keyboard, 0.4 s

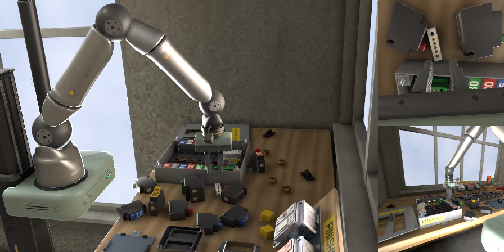R 37 631 1252, -1 100 1, -99 -1 11, 26. Camera 703, -3 36 93, 100 7 0

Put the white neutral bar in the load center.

> d8 f23 s2 q5
